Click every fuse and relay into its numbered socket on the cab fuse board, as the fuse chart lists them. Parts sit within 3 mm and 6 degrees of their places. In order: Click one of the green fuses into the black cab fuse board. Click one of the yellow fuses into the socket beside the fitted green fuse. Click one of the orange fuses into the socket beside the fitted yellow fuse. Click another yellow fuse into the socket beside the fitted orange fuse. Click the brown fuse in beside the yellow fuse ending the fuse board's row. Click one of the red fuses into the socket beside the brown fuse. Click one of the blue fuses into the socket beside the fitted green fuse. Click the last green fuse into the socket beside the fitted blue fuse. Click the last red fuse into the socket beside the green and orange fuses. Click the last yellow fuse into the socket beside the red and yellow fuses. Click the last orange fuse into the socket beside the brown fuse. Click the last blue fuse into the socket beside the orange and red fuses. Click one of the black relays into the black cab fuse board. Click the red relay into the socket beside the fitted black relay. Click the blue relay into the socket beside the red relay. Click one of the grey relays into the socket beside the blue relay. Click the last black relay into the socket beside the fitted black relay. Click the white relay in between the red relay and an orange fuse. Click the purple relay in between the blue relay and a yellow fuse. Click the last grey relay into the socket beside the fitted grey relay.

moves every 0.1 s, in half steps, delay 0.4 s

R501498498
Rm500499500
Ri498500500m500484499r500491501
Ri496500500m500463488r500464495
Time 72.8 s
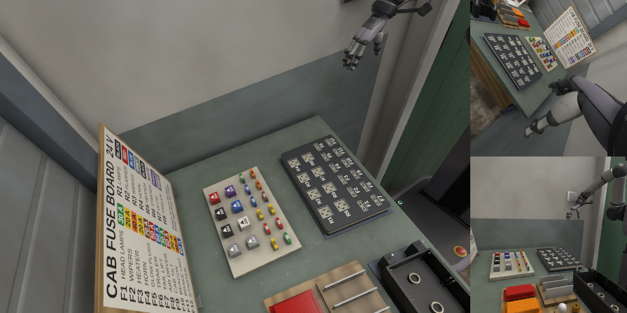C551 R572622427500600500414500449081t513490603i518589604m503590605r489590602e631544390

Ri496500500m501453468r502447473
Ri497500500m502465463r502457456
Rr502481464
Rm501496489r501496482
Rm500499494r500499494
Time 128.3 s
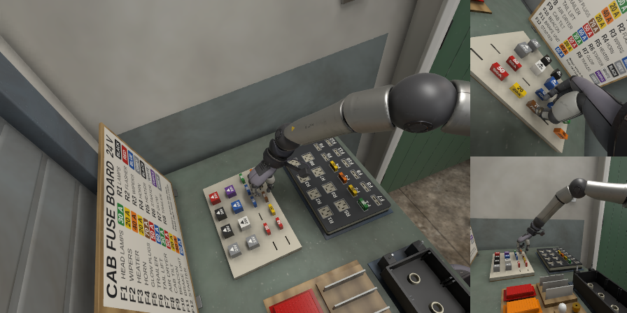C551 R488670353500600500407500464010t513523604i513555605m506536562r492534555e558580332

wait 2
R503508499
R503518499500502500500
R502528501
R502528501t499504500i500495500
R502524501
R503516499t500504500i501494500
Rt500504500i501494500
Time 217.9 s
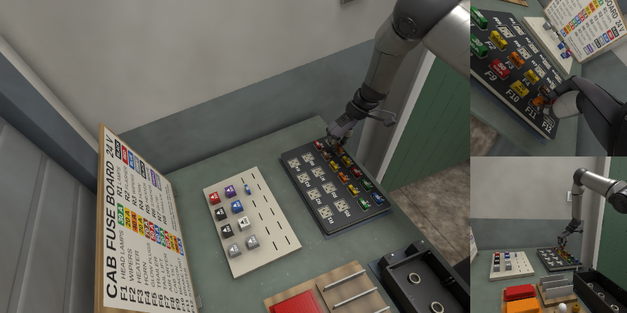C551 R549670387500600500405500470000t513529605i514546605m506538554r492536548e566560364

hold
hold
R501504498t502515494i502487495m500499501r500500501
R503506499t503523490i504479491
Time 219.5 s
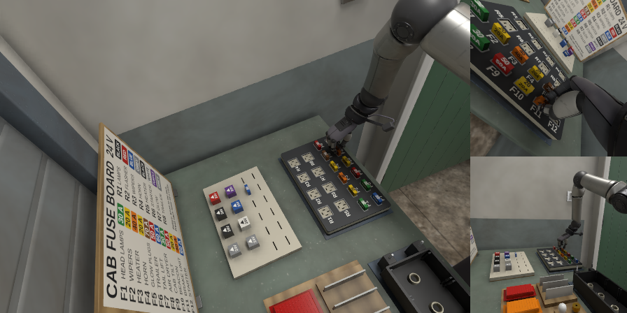C551 R549674388500600500404500470000t513531604i514546605m506537553r492536548e567564367

hold
R501496498t502519492i504481491
Rt500507498i501493498
R501486498t500499500i500501500
R501474498t500498500i500502500
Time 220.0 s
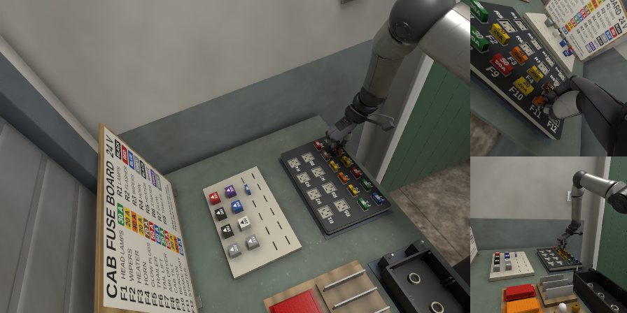C551 R549674388500600500404500471000t513530604i514546605m506537553r492536548e566563366

R494464494t500497500i500503500
R481460490t500496500i500504500
R456466481500498500500t500495500i499506500m500500502r500499503e494474477
R426476472t500497500m500499506r500498505e492478477
R400486463500496500500m500500504r500498505
R377492455m500500502r500499505
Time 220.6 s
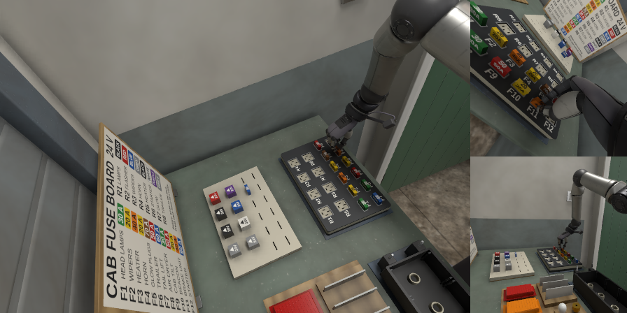C551 R548671388500600500404500470003t513528605i513549606m506537553r492536548e566561364

R366496449500496500500m500500502
R358496447
R359498445e462520469
R357496444501498503500m499500502e457528466
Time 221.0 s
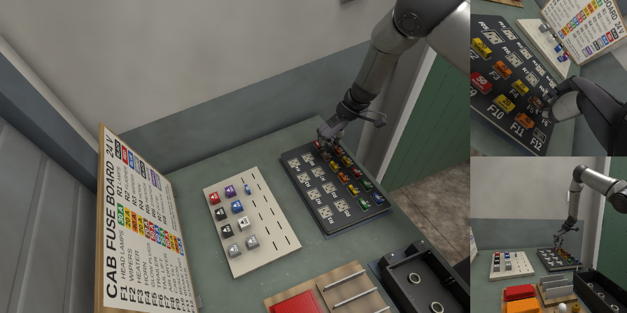C551 R539666384500600500405500469009t513524605i513554606m506536558r492534552e564557360

R359498445501496503500e453536461
R358496447m500500502e446544453
R360498448500496500500m500500502e444552448
R366498449
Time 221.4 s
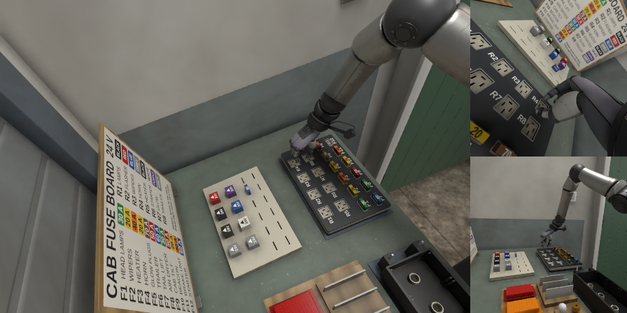C551 R520666378501600500405500468010t513524605i513555606m506536559r492533555e559559355

R382504453500498500500
R399508460499498502500
R429514471
R456518481
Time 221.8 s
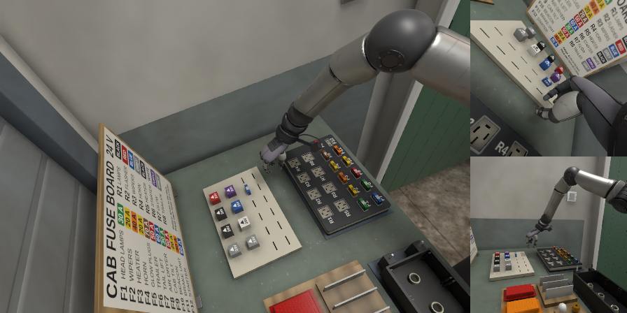C551 R495666369500600500406500466009t513524605i513555606m505536562r492534555e551565348

R479514489
R491510495
hold
R501500498
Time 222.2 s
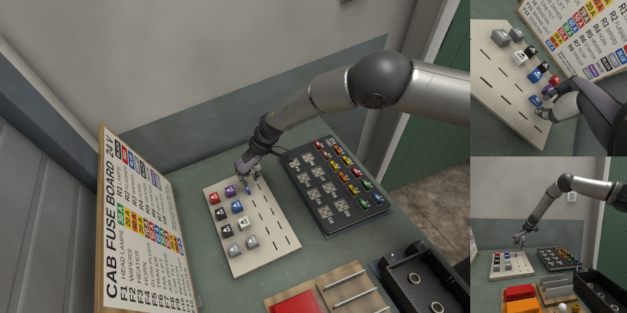C551 R478667362501600500406500465009t513524605i513555606m505536562r492534555e543575340

hold
hold
hold
hold
